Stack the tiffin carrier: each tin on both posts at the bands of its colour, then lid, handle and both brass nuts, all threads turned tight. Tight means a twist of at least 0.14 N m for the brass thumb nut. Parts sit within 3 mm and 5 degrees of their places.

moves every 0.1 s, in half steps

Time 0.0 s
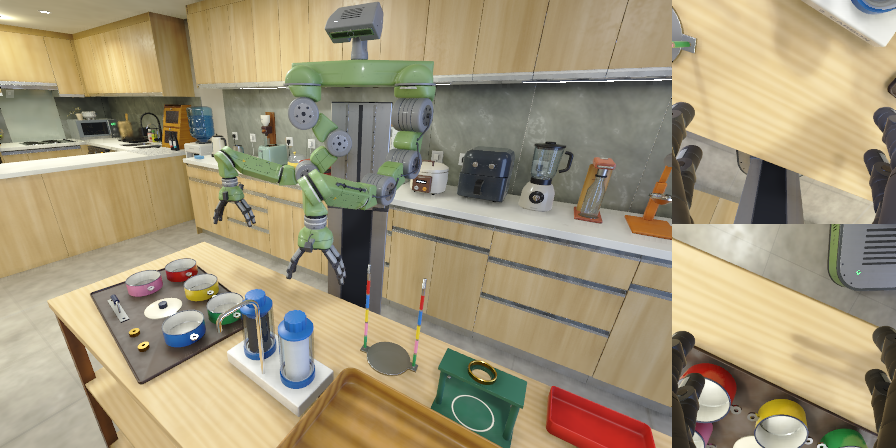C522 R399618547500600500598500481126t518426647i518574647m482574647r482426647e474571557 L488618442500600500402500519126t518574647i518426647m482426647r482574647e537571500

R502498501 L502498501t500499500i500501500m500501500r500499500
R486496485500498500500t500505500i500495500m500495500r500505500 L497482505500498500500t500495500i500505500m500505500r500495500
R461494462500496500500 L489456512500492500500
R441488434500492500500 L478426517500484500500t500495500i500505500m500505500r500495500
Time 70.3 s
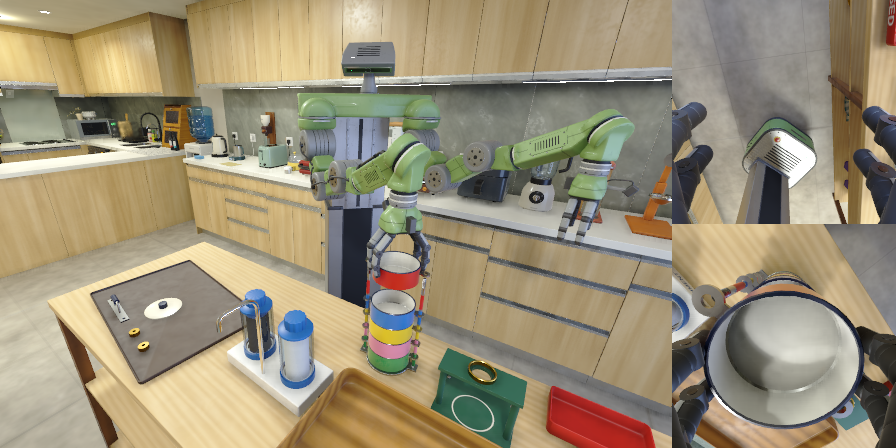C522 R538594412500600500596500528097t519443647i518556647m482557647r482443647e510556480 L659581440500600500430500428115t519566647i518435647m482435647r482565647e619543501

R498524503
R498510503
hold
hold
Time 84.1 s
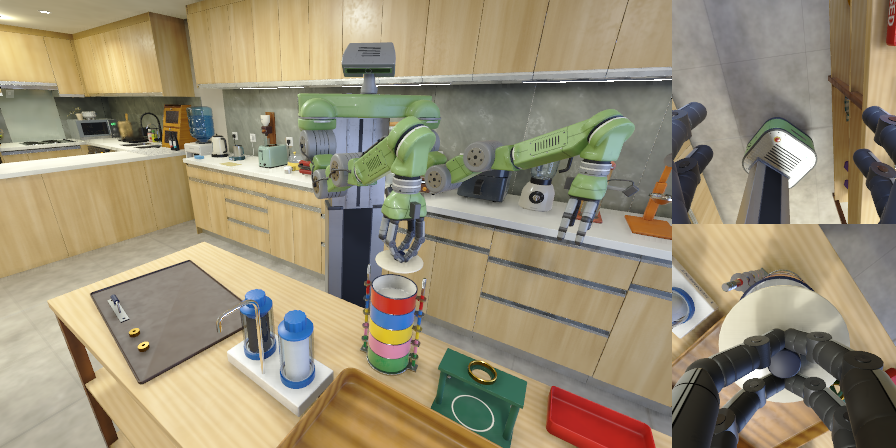C522 R539585412500600500596500529000t519496646i518506646m482505647r482495647e511550479 L659581440500600500430500428115t519566647i518435647m482435647r482565647e619543501

hold
hold
hold
R497498505
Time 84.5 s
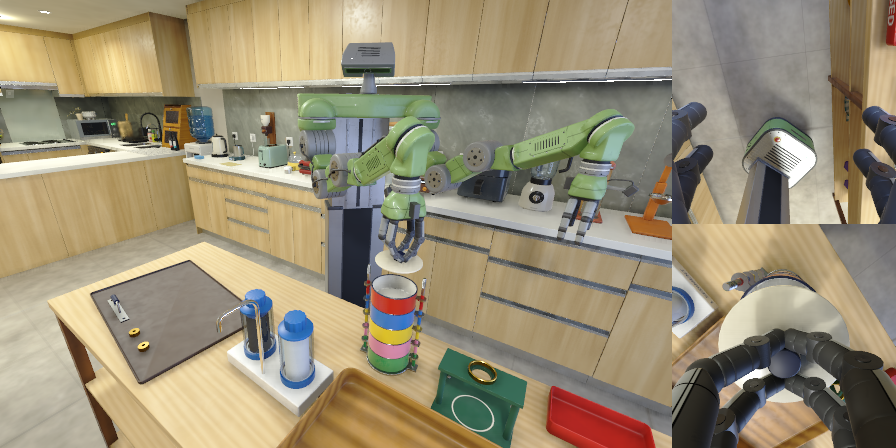C522 R539585412500600500596500529000t519496646i518506646m482505647r482495647e511550479 L659581440500600500430500428115t519566647i518435647m482435647r482565647e619543501

R494498505
hold
hold
R495498504
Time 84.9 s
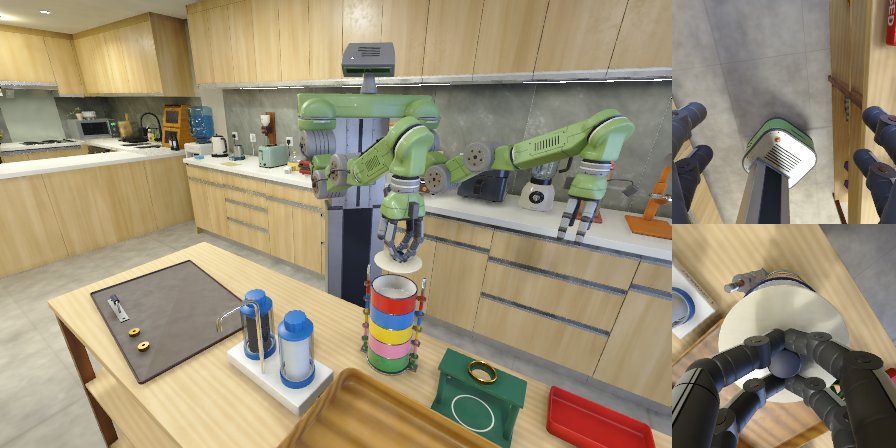C522 R538585412500600500596500529000t519496646i518506646m482505647r482495647e510550479 L659581440500600500430500428115t519566647i518435647m482435647r482565647e619543501

hold
R497506505
R497532505e499522504
R495556504
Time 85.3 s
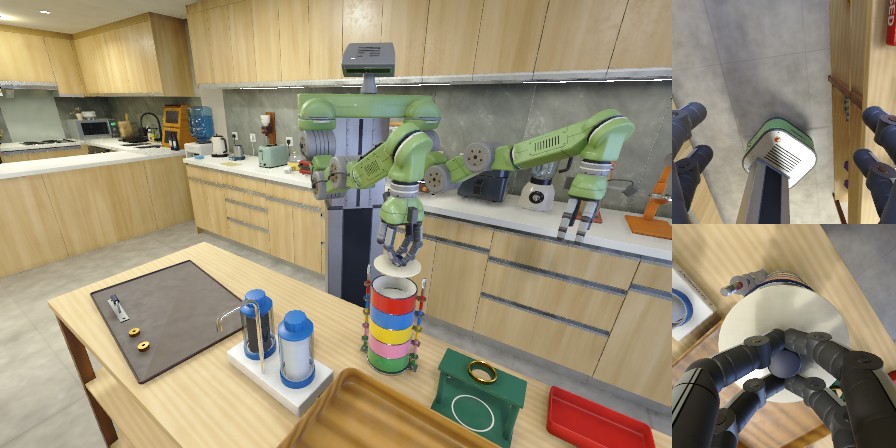C522 R538590412500600500596500530000t519496646i518506646m482505647r482495647e510552480 L659581440500600500430500428115t519566647i518435647m482435647r482565647e619543501

R495562504e497542505
R495554504
R496544502
R498530503
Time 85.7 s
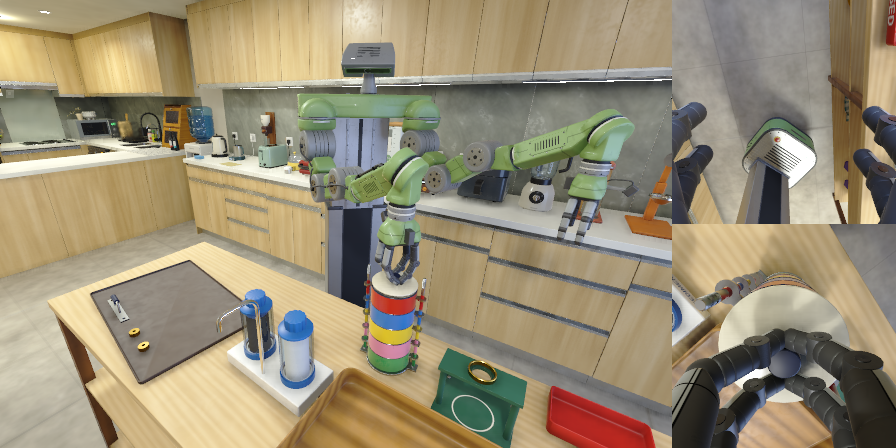C522 R538601412500600500596500529000t519496646i518506646m482505647r482495647e509561481 L659581440500600500430500428115t519566647i518435647m482435647r482565647e619543501

R498514503
hold
hold
R496500502i500481490m500480489r500520489
Rt500505497i500490495m500489494r500511494
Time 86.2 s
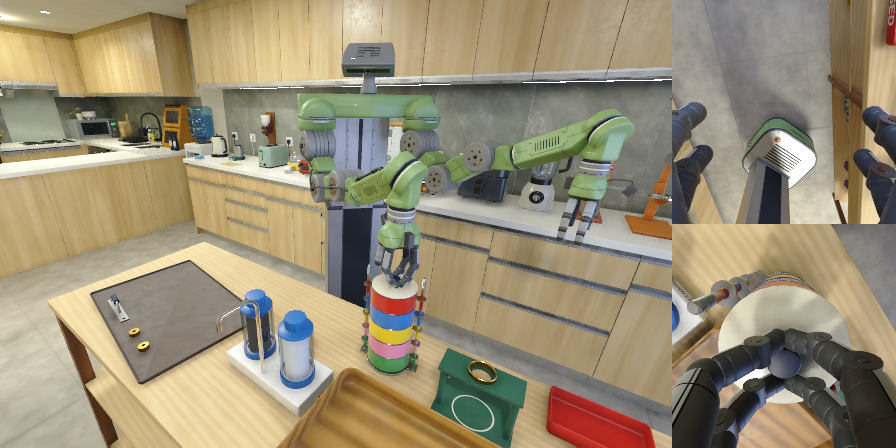C522 R538602412500600500596500529000t519496646i518506646m482505647r482495647e509563481 L659581440500600500430500428115t519566647i518435647m482435647r482565647e619543501

Rt500493499i500504498m500504498r500496498
R498502503t500487500i500511500m500512500r500488500
R498500503i500512501
R498492503t500492501i500510502m500510501r500490501
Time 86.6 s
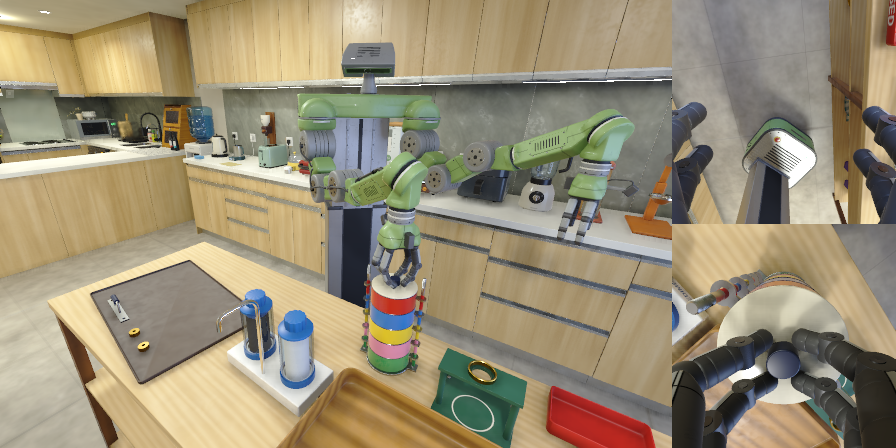C522 R538602412500600500596500529016t519484646i518515646m482514646r482485646e509563481 L659581440500600500430500428115t519566647i518435647m482435647r482565647e619543501

R498464503m500507501r500493501
R496434502i500501500m500503500r500497500
R487426501
R471438499m500499500r500501500
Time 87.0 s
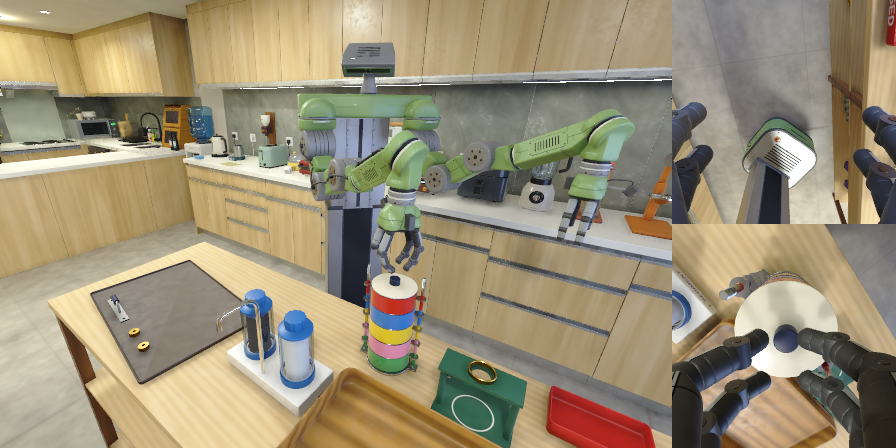C522 R536590412500600500596500529020t519482646i518518647m482519647r482481646e509554480 L659581440500600500430500428115t519566647i518435647m482435647r482565647e619543501

R435460495
R398480489500498500500
R370494489500496500500
R360498494
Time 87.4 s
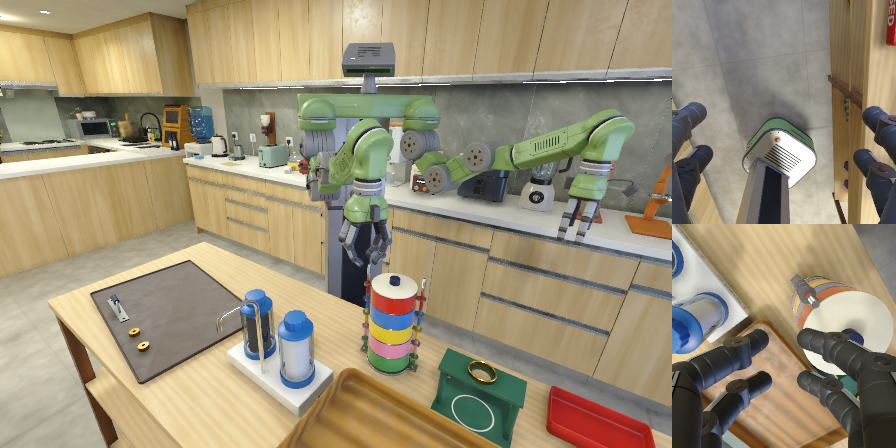C522 R515587410500600500595500531020t519482646i518518646m482518647r482482647e500550481 L659581439500600500430500428115t519566647i518435647m482435647r482565647e619543501

R358500500500496500500
R360500504499496502500
R362500508499496502500
R361500512502496501500
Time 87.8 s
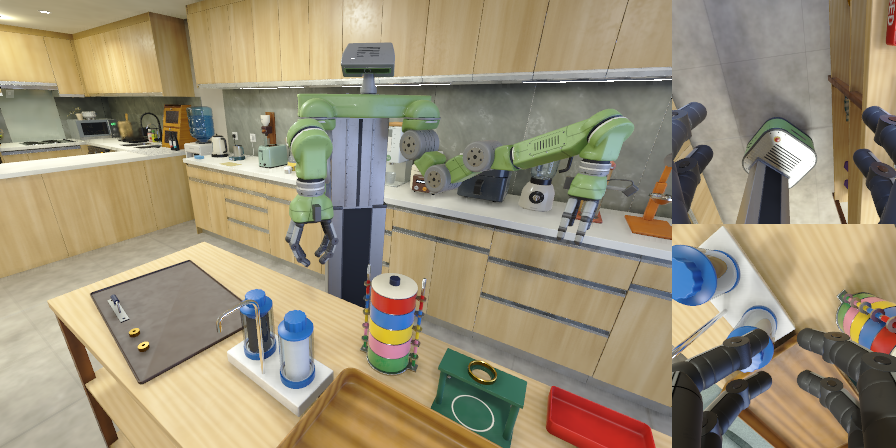C522 R485587410501600499594500534020t519482646i518518646m482518647r482482647e486550484 L659581440500600500430500428115t519566647i518435647m482435647r482565647e619543501

R361500516502494501500
R361500519
R361500526499496502500
R365500532499494502500
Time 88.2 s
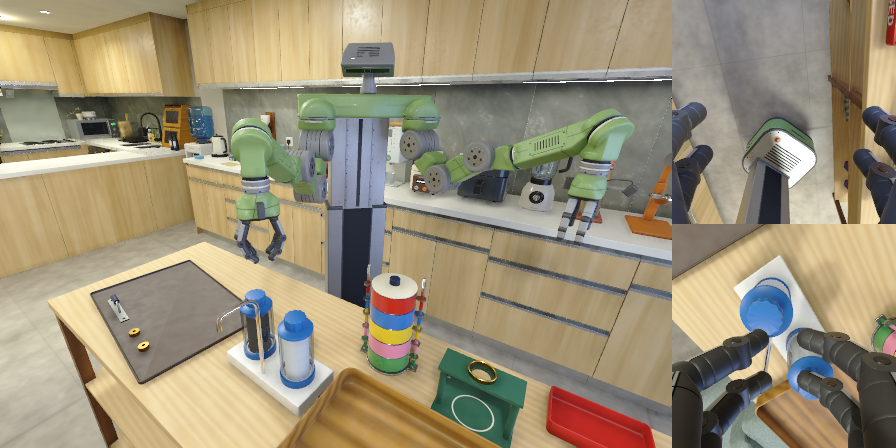C522 R455587414501600499593500537020t519482646i518518646m482518647r482482647e473550486 L659581439500600500430500428115t519566647i518435647m482435647r482565647e619543501

R366498537500494503500
R366498540502494501500
R369498547
R371496551499496502500
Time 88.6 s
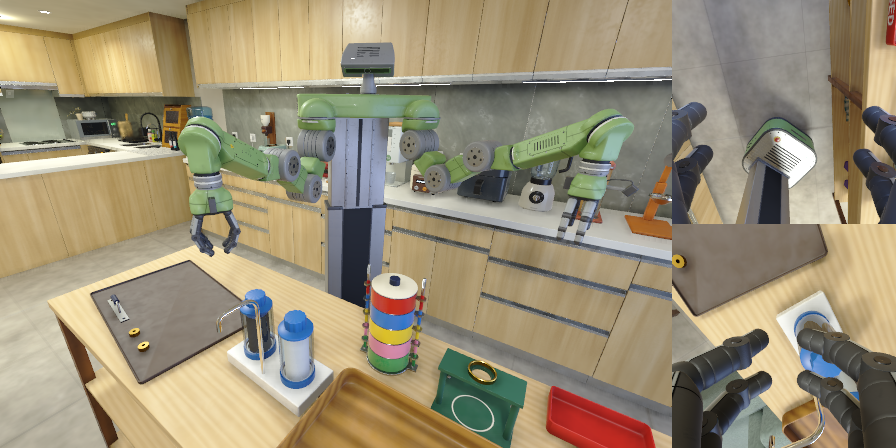C522 R427587423501600500591499541020t519482646i518518646m482518647r482482647e460549489 L659581440500600500430500428115t519566647i518435647m482435647r482565647e619543501

R372496556499494502500
R376494561500494503500
R379494566500494503500
R381492570
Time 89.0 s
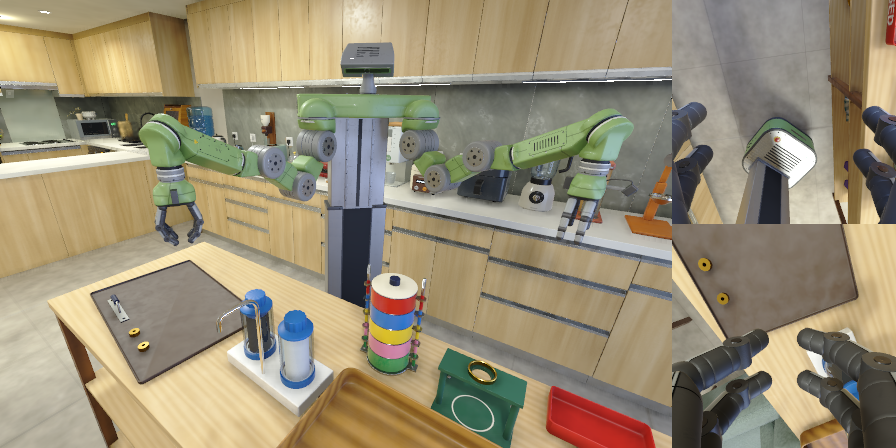C522 R400586436500600500589500545020t519482646i518518646m482518647r482482647e447548493 L659581440500600500430500428115t519566647i518435647m482435647r482565647e619543501

R385492575500496500500
R387492579500496500500
R391490584499496502500
R393488588500496503500
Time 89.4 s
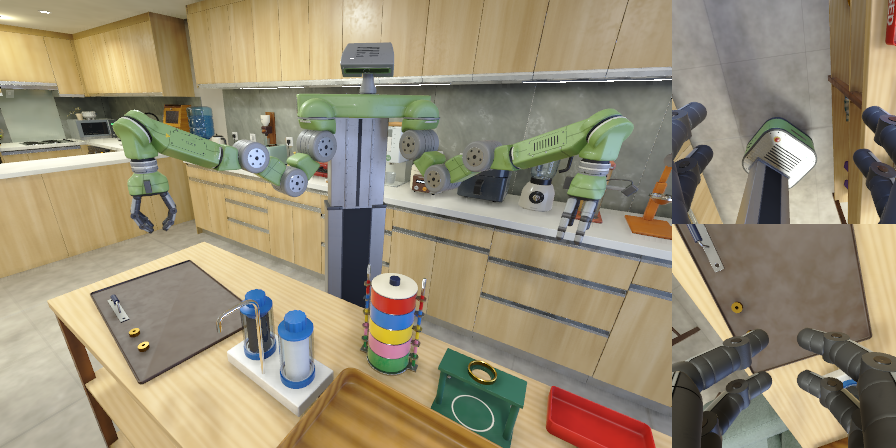C522 R376584453501600500588499547020t519482646i518518646m482518647r482482647e434545499 L659581440500600500430500428115t519566647i518435647m482435647r482565647e619543501

R400488593500496503500
R402488597499496502500
R408488599499496502500
R417486596500496503500
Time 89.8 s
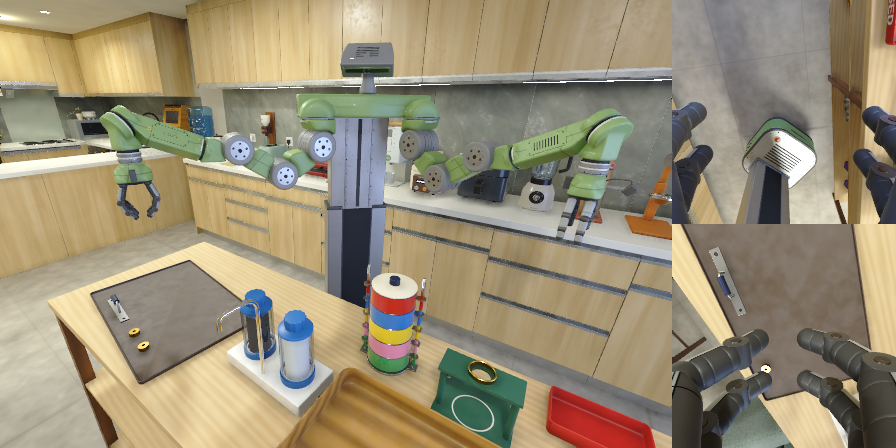C522 R355582473501600500586500550020t519482646i518518646m482518647r482482647e422540508 L658581440500600500430500428115t519566647i518435647m482435647r482565647e619543501

R436488580
R456490559
R478494531
R495496511
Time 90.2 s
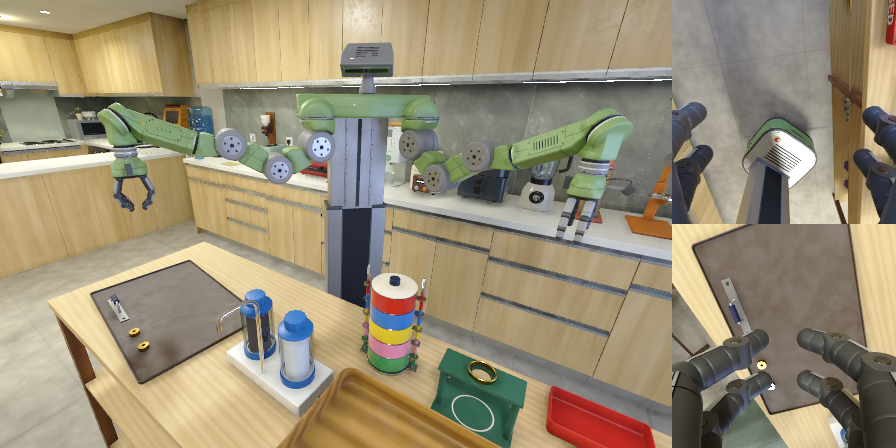C522 R346581483500600500586500551020t519482646i518518646m482518647r482482647e415537513 L658581440500600500430500428115t519566647i518435647m482435647r482565647e619543501

hold
R502498501500500500500
hold
hold
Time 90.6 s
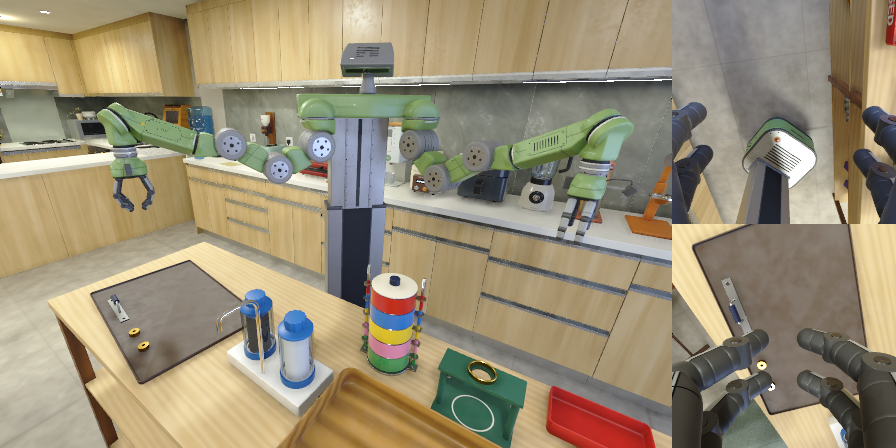C522 R346581483500600500586500551020t519482646i518518646m482518647r482482647e415537513 L659581439500600500430500428115t519566647i518435647m482435647r482565647e619543501

hold
hold
R506498502
R507498500
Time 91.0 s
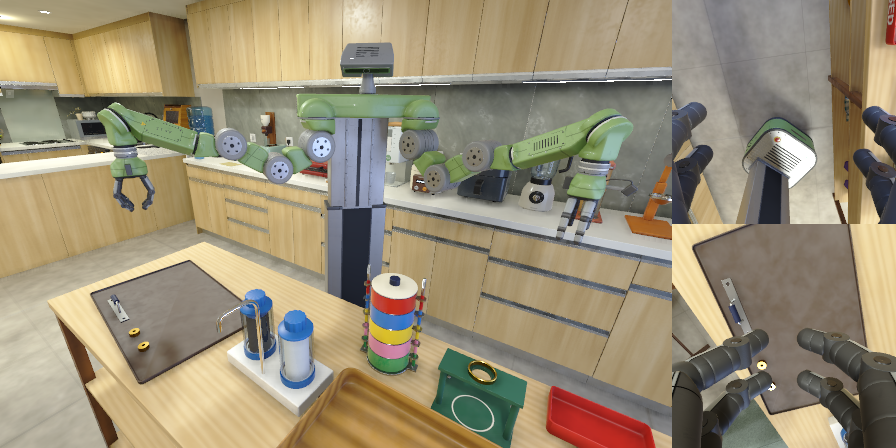C522 R347581483500600500586500551020t519482646i518518646m482518647r482482647e415537513 L658581440500600500430500428115t519566647i518435647m482435647r482565647e619543501

hold
R503496502
hold
hold
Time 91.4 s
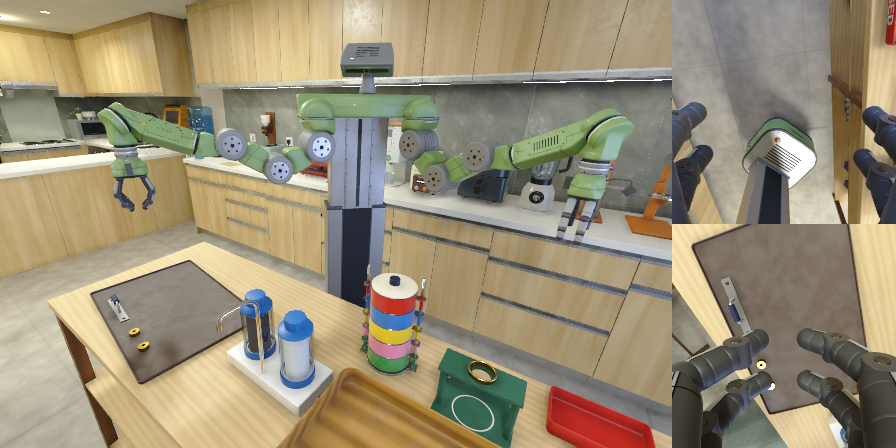C522 R347581483500600500586500551020t519482646i518518646m482518647r482482647e416537513 L659581440500600500430500428115t519566647i518435647m482435647r482565647e619543501

B499499501
B493493506
B485484513
B476474521
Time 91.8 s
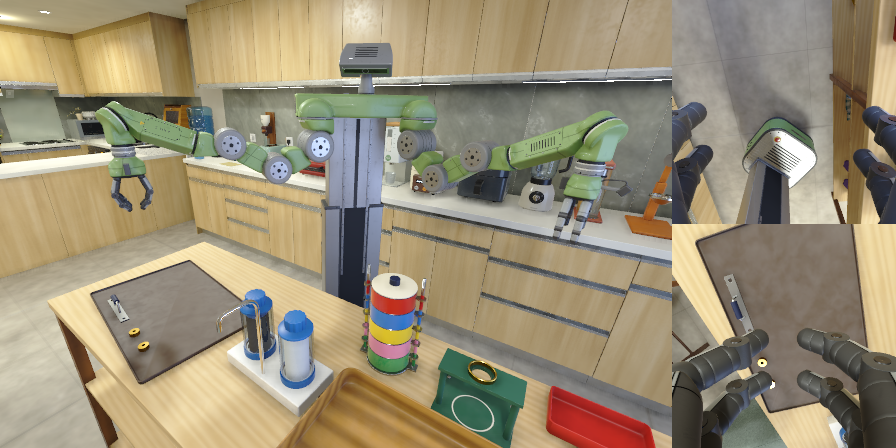C522 R346580481499600500585500553020t519482646i518518646m482518647r482482647e413537514 L658582445499600500432500427115t519566647i518435647m482435647r482565647e617543505

B469466528
B463459533
B459454536
B457452538
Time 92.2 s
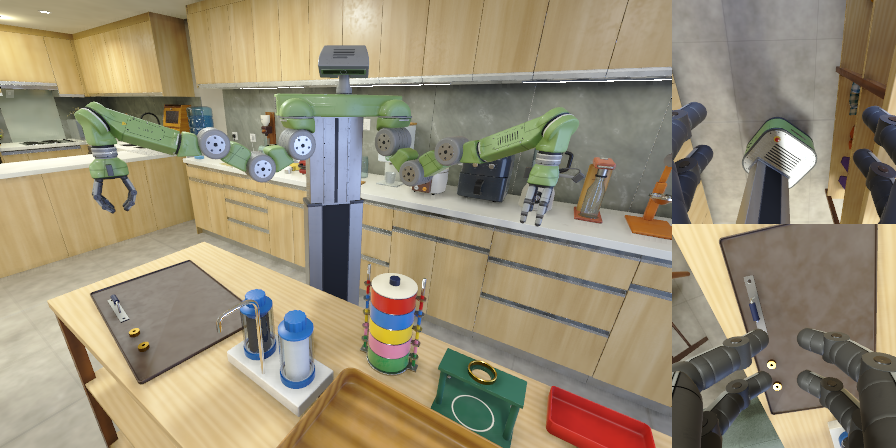C522 R333581477500600500579500561020t519482646i518518646m482518647r482482647e400537515 L648581473500600500440500420115t519566647i518435647m482435647r482565647e603543526

B457452539
B460454537
R506498499 B463458533
B468464529
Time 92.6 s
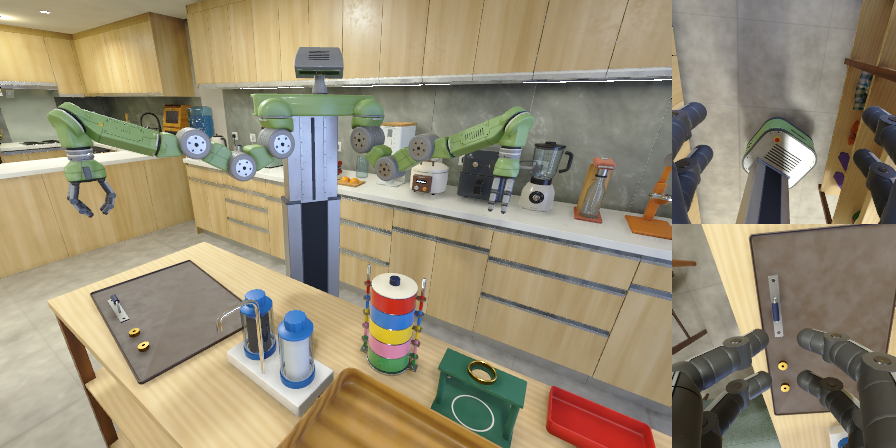C522 R322581469500600500572500569020t519482646i518518646m482518647r482482647e384537514 L635581498500600500449500414115t519566647i518435647m482435647r482565647e585543547

B474472523
B483481516
B492491507
hold
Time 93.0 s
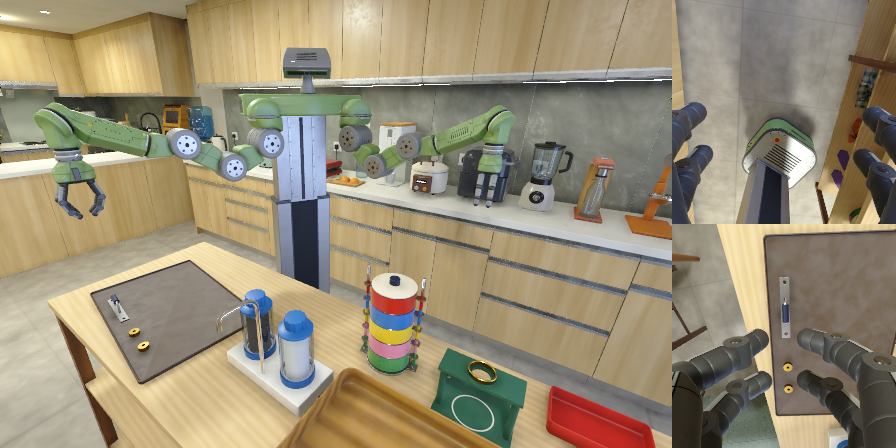C522 R318581467500600500569500572020t519482646i518518646m482518647r482482647e378537513 L630580508500600500452500412115t519566647i518435647m482435647r482565647e577543556

hold
hold
hold
hold
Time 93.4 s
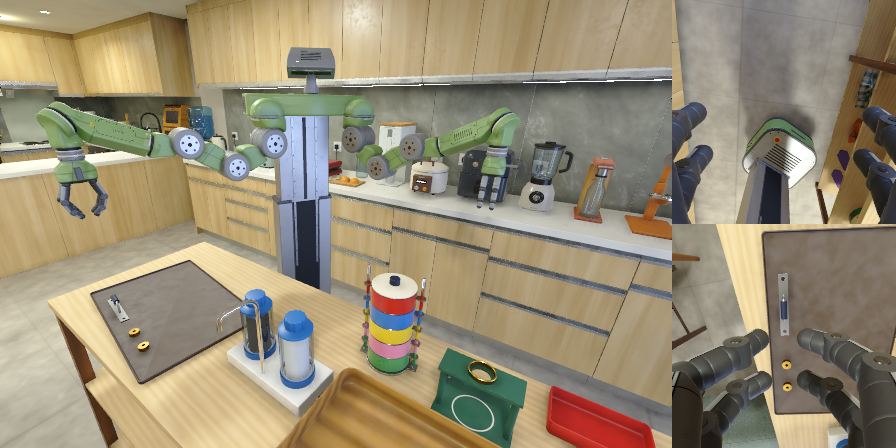C522 R320581466500600500569500572020t519482646i518518646m482518647r482482647e378537513 L632581507500600500452500412115t519566647i518435647m482435647r482565647e577543556

hold
hold
hold
hold
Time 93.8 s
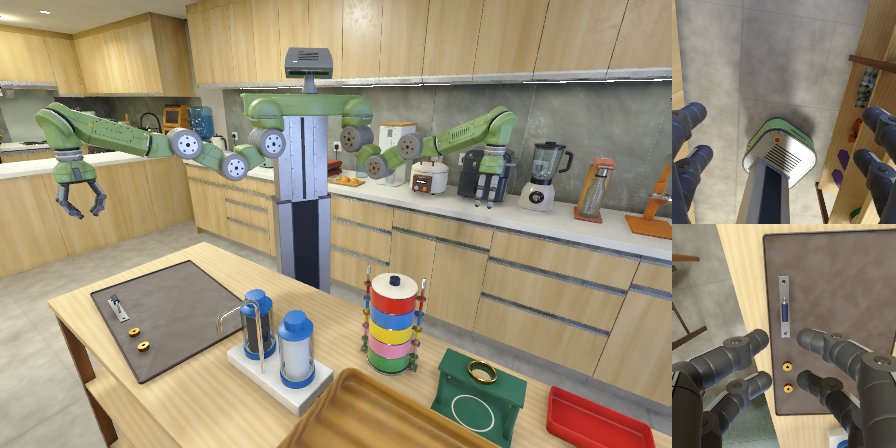C522 R319581466500600500570500572020t519482646i518518646m482518647r482482647e377537514 L631581507500600500452500412115t519566647i518435647m482435647r482565647e576543556

hold
R500532503t500496500i500504500m500504500r500496500
R499570504t500493500i500507500m500507500r500493500
R500604503i500507500m500507500
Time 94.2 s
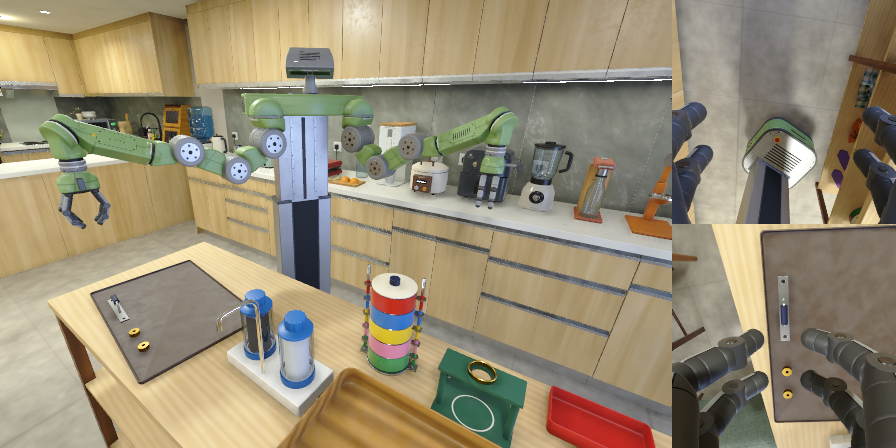C522 R319591466500600500569500572029t519477646i518522646m482522647r482478647e377543514 L631581508500600500452500412115t519566647i518435647m482435647r482565647e576543556

R502620501
R503630500
R504630498
R504626501499498502500
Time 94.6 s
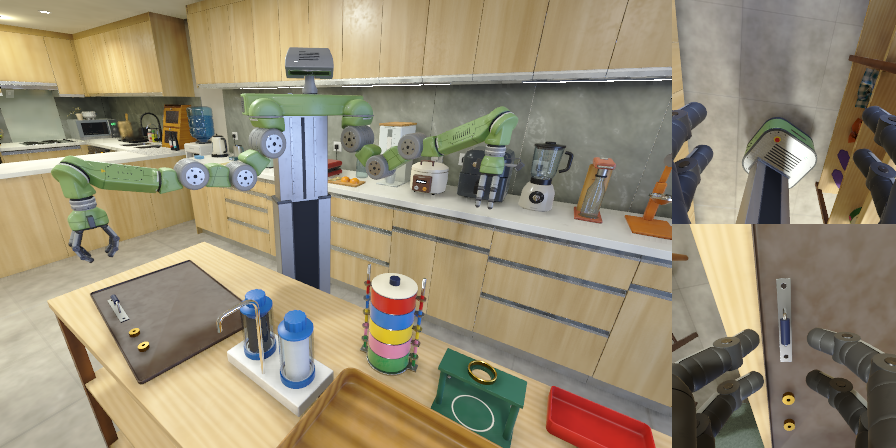C522 R320619465501600500569499572034t519475646i518525647m482525647r482475647e378563514 L631581507500600500452500412115t519566647i518435647m482435647r482565647e576543556

R504618501
R503596502
R502568501
R500532503
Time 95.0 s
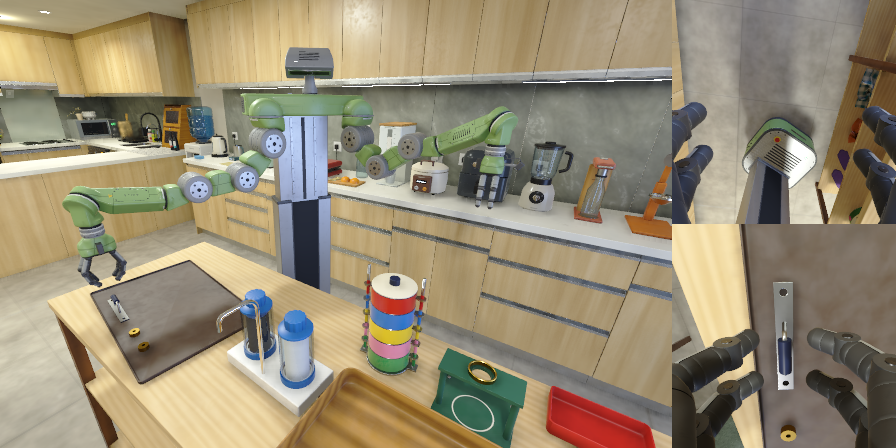C522 R320637465500600500569500573034t519475646i518525647m482525647r482475647e379574515 L631581507500600500452500412115t519566647i518435647m482435647r482565647e576543556

R502508501
hold
hold
hold
hold
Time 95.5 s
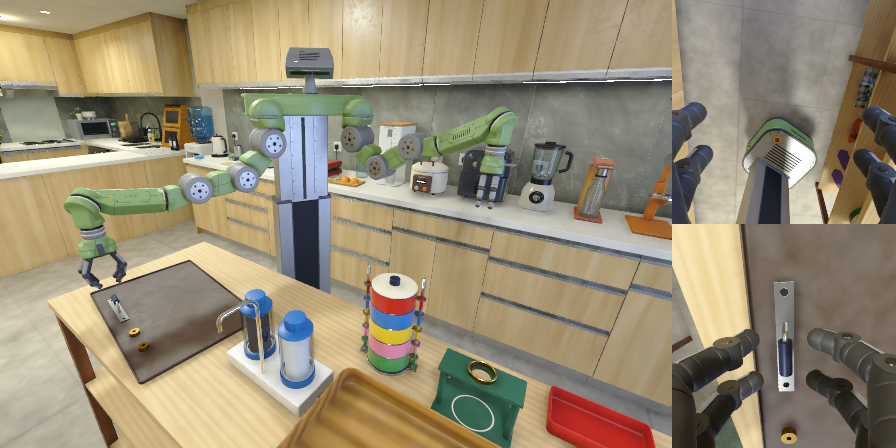C522 R320638465500600500569500573034t519475646i518525647m482525647r482475647e380575515 L631581507500600500452500412115t519566647i518435647m482435647r482565647e576543556

R498498503
Re496518495
hold
Re497514498
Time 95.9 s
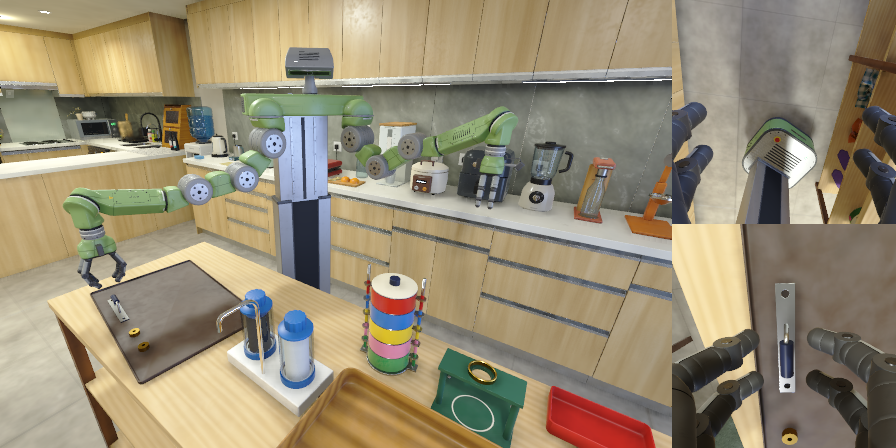C522 R320638465500600500569500573034t519475646i518525647m482525647r482475647e379576515 L631581507500600500452500412115t519566647i518435647m482435647r482565647e576543556

Re497510498
Re497510498
R500498503
hold
R510504497t500501500i500498500m500498500r500502500
R522518486t500506499i500491498m500491498r500509498
R527532480t500501500i500498500m500497500r500502500
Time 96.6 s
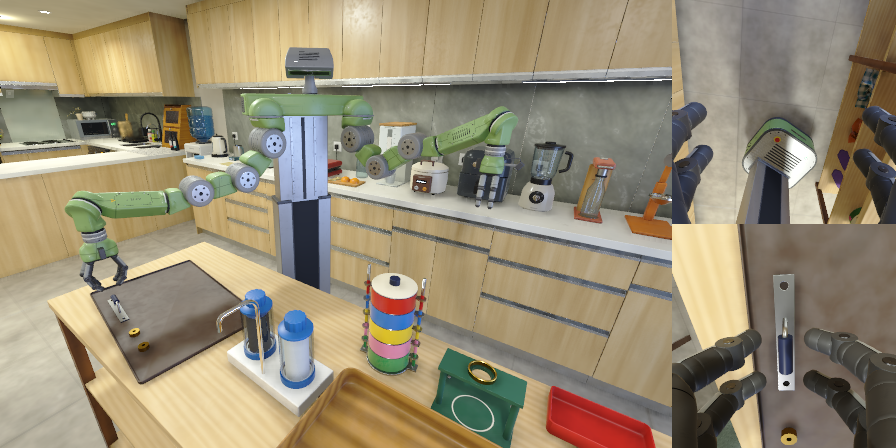C522 R322641463500600500569500573027t519478646i518521646m482521646r482479646e381578514 L631581507500600500452500412115t519566647i518435647m482435647r482565647e576543556

R526544481t500506499i500492498m500491498r500509498
R518548488500500500500t500499501i500503501m500503501r500497501
R509546494
R503532500
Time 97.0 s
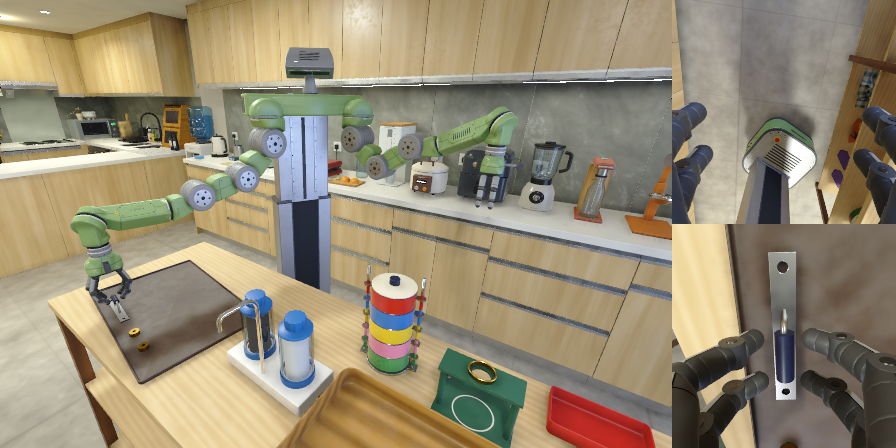C522 R325651460500600500569500572028t519478647i518522646m482521647r482479646e382581512 L631581507500600500452500412115t519566647i518435647m482435647r482565647e576543556

R502514504e501514498
R500500503
Rr500499500
hold
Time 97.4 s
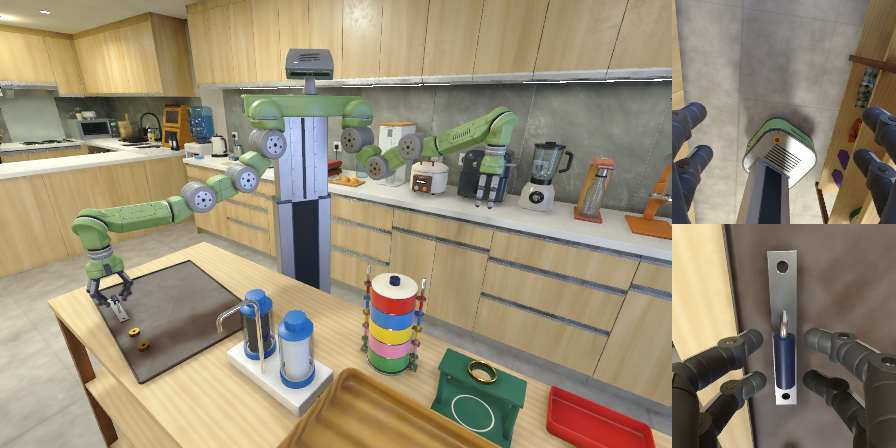C522 R325652460500600500569500573029t519477647i518523647m482523647r482477647e382583512 L631581507500600500452500412115t519566647i518435647m482435647r482565647e576543556

hold
R500500503t500504500i500497500m500497500r500503500
Rt500506500i500495500m500495500r500505500
R500500503t500506500m500495500r500505500
Rt500506500i500495500m500495500r500505500
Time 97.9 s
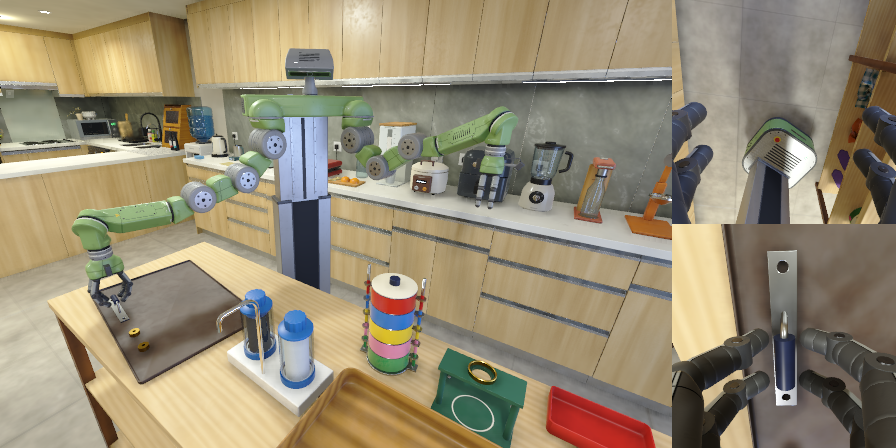C522 R325652460500600500569500573020t519483647i518519647m482519647r482481647e382583512 L631581507500600500452500412115t519566647i518435647m482435647r482565647e576543556

Rt500506500i500495500m500495500r500505500
Rt500506500i500495500m500495500r500505500
Rt500501500i500495500m500494500r500505500
Ri500500499m500499500r500505500
